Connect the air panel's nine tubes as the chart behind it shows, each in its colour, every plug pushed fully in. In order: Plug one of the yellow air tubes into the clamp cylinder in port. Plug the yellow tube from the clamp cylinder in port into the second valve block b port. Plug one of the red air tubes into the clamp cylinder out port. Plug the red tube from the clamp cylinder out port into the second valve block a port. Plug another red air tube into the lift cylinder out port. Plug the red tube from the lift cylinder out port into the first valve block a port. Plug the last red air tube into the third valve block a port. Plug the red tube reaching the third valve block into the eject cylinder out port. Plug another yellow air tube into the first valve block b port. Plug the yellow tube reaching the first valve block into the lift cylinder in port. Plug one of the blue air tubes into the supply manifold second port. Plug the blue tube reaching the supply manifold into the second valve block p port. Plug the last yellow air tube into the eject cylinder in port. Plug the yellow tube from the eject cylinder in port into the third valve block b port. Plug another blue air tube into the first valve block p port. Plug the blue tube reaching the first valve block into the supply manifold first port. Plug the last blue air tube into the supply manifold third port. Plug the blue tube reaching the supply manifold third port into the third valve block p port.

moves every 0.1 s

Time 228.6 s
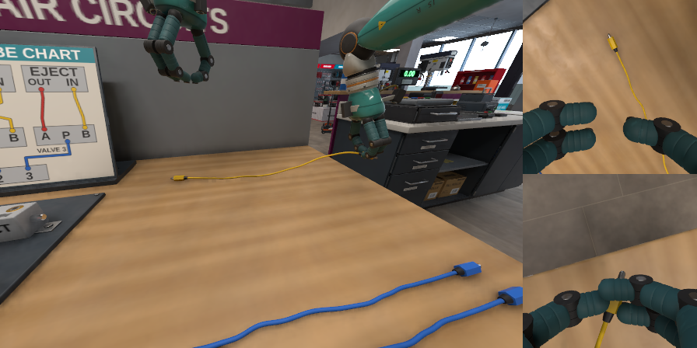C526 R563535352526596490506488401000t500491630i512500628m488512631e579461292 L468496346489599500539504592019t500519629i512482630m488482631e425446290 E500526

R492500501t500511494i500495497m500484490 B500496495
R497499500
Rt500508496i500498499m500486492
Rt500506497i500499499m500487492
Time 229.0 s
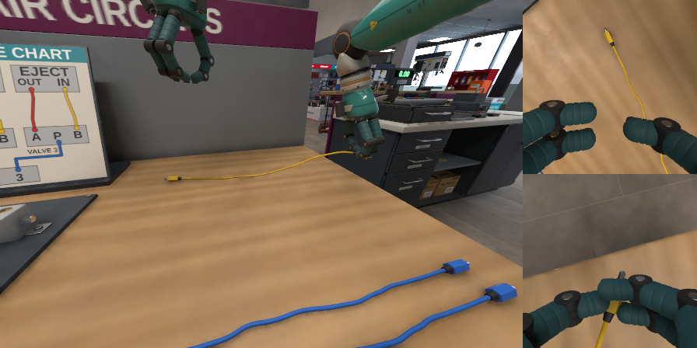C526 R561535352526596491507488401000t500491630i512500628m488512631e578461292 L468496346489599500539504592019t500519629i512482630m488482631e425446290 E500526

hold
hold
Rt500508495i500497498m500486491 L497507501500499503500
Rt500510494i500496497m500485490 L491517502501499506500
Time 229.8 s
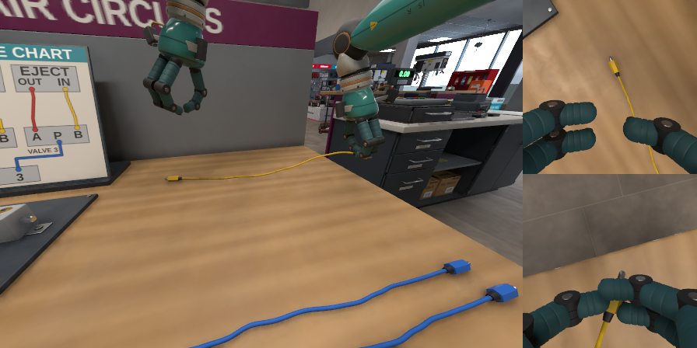C526 R561535352526596490507488401000t500491631i512500628m488512631e578461292 L461509348473596502535508593019t500519629i512482630m488482631e427453291 E500526

L479541506502496515500
Rt500508495i500497498m500486490 L479541506502496515500
Rt500510494i500496497m500485489 L481540505502497515500
Rt500511494m500484489 L482539504502498514500
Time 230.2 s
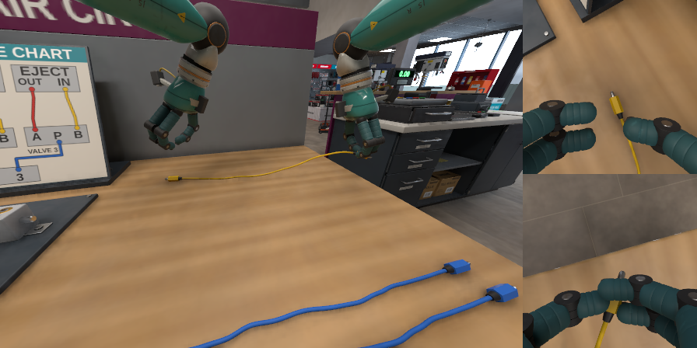C526 R561535352526596491507488401000t500491631i512500628m488512631e578461292 L450529351449586502526513596019t500519629i512482630m488482631e433462293 E500526

Rt500508496i500498498m500486491 L487536503502498510500
Rt500506497i500499499m500487492 L493531502501499505500
L497522501500500502500
L499514500
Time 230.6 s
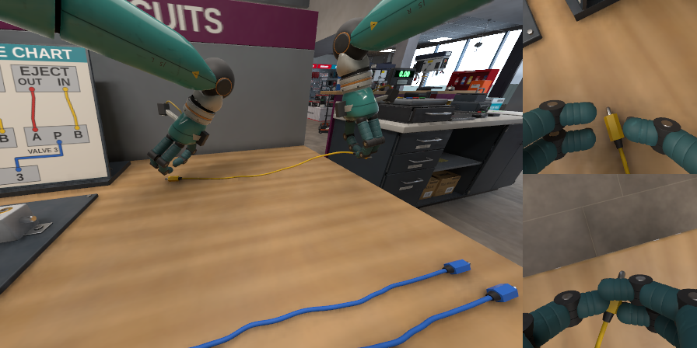C526 R561535352526596491507488401000t500491631i512500628m488512631e578461292 L446542352441580502523515596019t500519629i512482630m488482631e438471294 E500526

Rt500508495i500497498m500486490 L500507500
Rt500510494i500496497m500484489
Rt500511494
Rt500509495m500485490
Rt500506497i500499499m500487491
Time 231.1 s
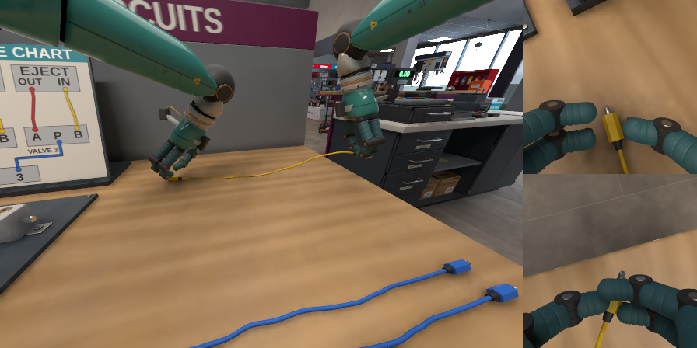C526 R561535352526596491507488401000t500491631i512500628m488512631e578461292 L446544352441580502523515596019t500519629i512482630m488482631e438472294 E500526

L502503501501500500500
L503506502
Rt500507496i500498498m500486491 L502508501
Rt500509495i500497498m500485490 L500508501
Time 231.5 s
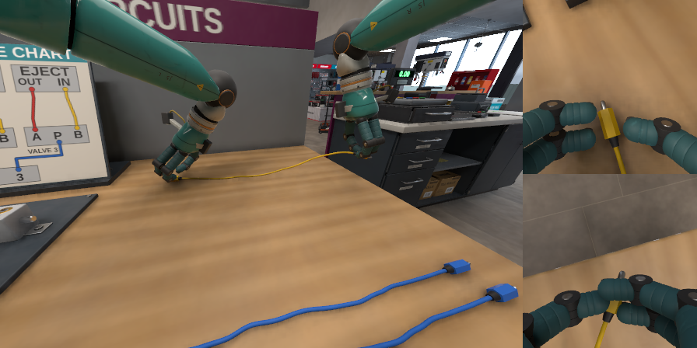C526 R561535352526596490507488401000t500491631i512500628m488512631e578461292 L447547352441580503523514596019t500519629i512482630m488482631e440474294 E500526

Rt500511494i500495497m500484489 L500508500
Rt500509495i500497498m500485490 L500508500
Rt500506497i500499499m500487491 L500505500
L500502500
hold
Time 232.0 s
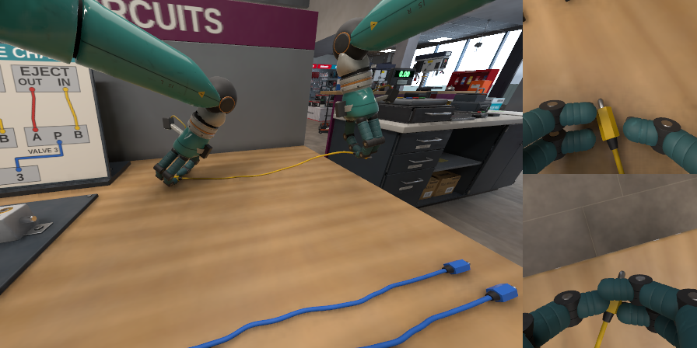C526 R561535352526596491507488401000t500491631i512500628m488512631e578461292 L447549352441580503523514596020t500519629i512482630m488482630e441476294 E500526

Rt500507496i500498498m500486491
Rt500510494i500496497m500484489 Lt500496500i500504500m500504500
Rt500511494 L500501500t500495500
Rt500507496i500498498m500486490 Li500505500
Rt500506497i500499499m500487491 Lt500497500i500505500m500504501
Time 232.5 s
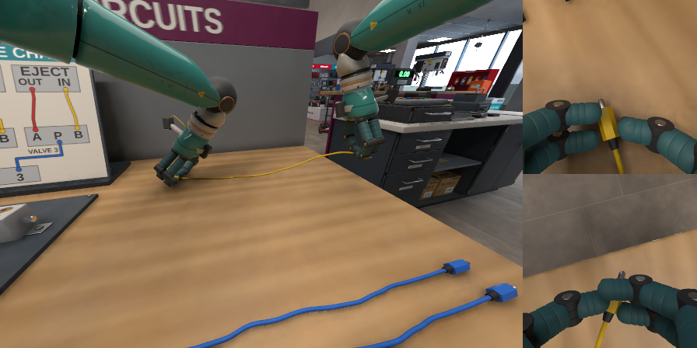C526 R561535352526596490507488401000t500491631i512500628m488512631e578461292 L447549352441580503523514596011t500514629i512487630m488485630e440476294 E500526

Lt500497500i500505500m500504501
Lt500497500i500505500m500504501
Rt500508496i500497498m500485490 Lt500497500i500505500m500504500
Rt500510494i500496497m500484489 Lt500496500i500505500m500505500
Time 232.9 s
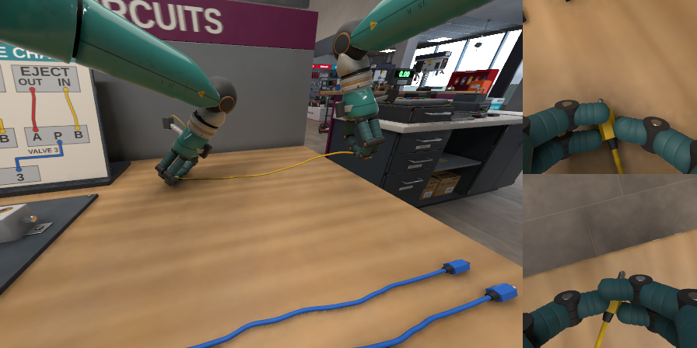C526 R561535352526596491507488401000t500491631i512500628m488512631e578461292 L447549352441580503523514596004t500511630i512492630m488487630e440476294 E500526

Rt500511494 Lt500501499i500499500m500500501
Rt500507496i500498498m500486490 Lt500495496i500503498m500505498
Rt500506497i500499499m500487491 Lt500489491i500508494m500510494
Lt500485489i500512492m500514492
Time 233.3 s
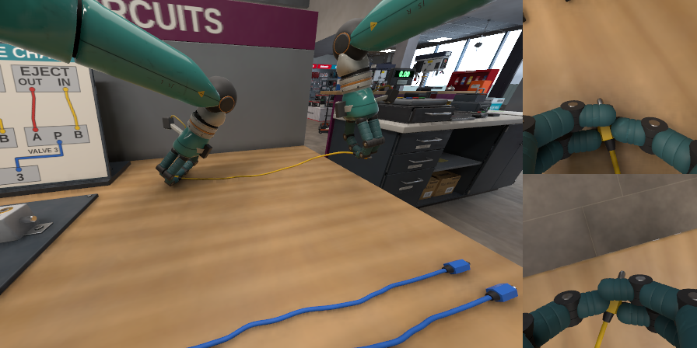C526 R561535352526596490507488401000t500491631i512500628m488512631e578461292 L447549352441581503523514596000t500509628i512498627m488486630e440476294 E500526

Li500508496m500515492
Rt500508496i500497498m500485490 Lt500486491i500506497m500516492
Rt500510494i500496497m500484489 Li500506497m500517492
Rt500511494 L500502500i500506496
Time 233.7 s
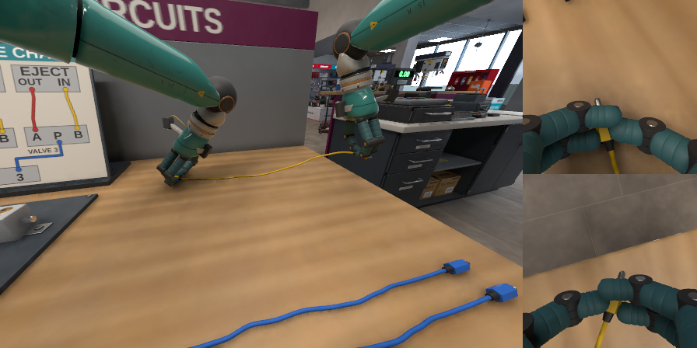C526 R561535352526596491507488401000t500491631i512500628m488512631e578461292 L447549353441581503523514596000t500508628i512500627m488486630e440476294 E500526

Rt500507496i500498498m500486490 Lt500485490i500507496m500518491
Rt500506497i500499499m500487491
hold
L499501500
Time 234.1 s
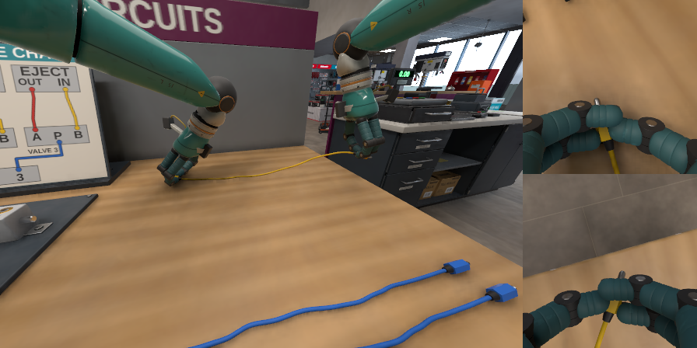C526 R561535352526596491507488401000t500491631i512500628m488512631e578461292 L447549353441581503523514596000t500508629i512501627m488486630e440476294 E500526

R498499501t500508496i500497498m500485490 Li500507495m500519490
R492496502502502502500t500510494i500496497m500484489 L500498500
R483491503504503505500t500511494 L500495500
R472485505506505509500t500507496i500498498m500486490 L500490500500500498500t500486490
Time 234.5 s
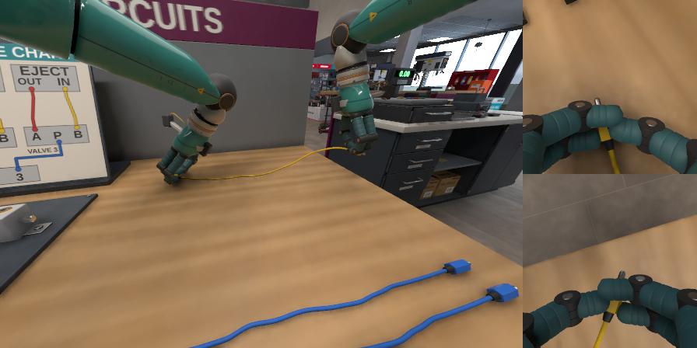C526 R555532353521598494504493400000t500491631i512500628m488512631e578460292 L447547352441581503524514596000t500508629i512501628m488486631e440475294 E500526

R462480506508507511500t500506497i500499499m500487491 L502485500500500495500t500490493i500503497m500516492
R457478507510509512500 L504481501499500488500t500493496i500501499m500513494
R456478507510509513500 L506480501498501481500t500494496i500500499m500512494
R457478507510509514500t500508496i500497498m500485490 L507479501498501477500t500493496i500501499m500513494
